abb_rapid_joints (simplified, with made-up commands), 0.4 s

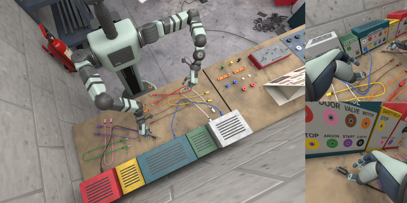R joints 91 -2 41 87 51 48 62, 566 -44 43, 45 39 -80, 69 -72 5, 12, tips 13 22 104, 13 57 105, 5 36 62, -8 34 55. L joints 117 98 69 124 48 -12 -51, 413 293 251, -5 -58 -81, -100 9 -1, 12, tips 13 -22 104, 13 -57 105, 6 -36 62, -8 -34 55. Torso joints 793. Base. Camera 732 -5 1092, -35 8 -93, 41 91 -8
T_ROB_R: MoveAbsJ [91.1,-2.1,41.0,86.6,51.4,47.7,62.2], v10, fine, tool0;
T_ROB_R: g_MoveTo 12.0;
T_ROB_R: Set_thumb [12.7,21.8,104.2];
T_ROB_R: Set_index [12.7,56.8,105.2];
T_ROB_R: Set_middle [5.2,36.1,62.4];
T_ROB_R: Set_ring [-8.4,33.8,55.4];
T_ROB_L: MoveAbsJ [117.2,97.6,68.5,123.6,47.7,-12.2,-50.6], v10, fine, tool0;
T_ROB_L: g_MoveTo 12.4;
T_ROB_L: Set_thumb [13.2,-21.6,104.4];
T_ROB_L: Set_index [12.9,-57.0,105.2];
T_ROB_L: Set_middle [5.7,-36.1,61.8];
T_ROB_L: Set_ring [-8.1,-33.6,55.2];
Set_torso [793.2];
Set_base [0.0,0.0,0.0];

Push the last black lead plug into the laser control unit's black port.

T_ROB_R: MoveAbsJ [87.5,-4.7,38.8,78.6,46.5,45.4,58.1], v80, fine, tool0;
T_ROB_R: g_MoveTo 12.1;
T_ROB_R: Set_thumb [12.8,21.9,104.2];
T_ROB_R: Set_index [12.5,56.4,105.2];
T_ROB_R: Set_middle [5.1,36.2,62.6];
T_ROB_R: Set_ring [-8.4,33.8,55.5];
T_ROB_L: g_MoveTo 12.2;
T_ROB_L: Set_thumb [12.9,-20.9,104.3];
T_ROB_L: Set_index [12.8,-56.8,105.2];
T_ROB_L: Set_middle [5.7,-36.1,61.9];
T_ROB_L: Set_ring [-8.2,-33.6,55.3];
Set_base [0.1,0.0,0.0];
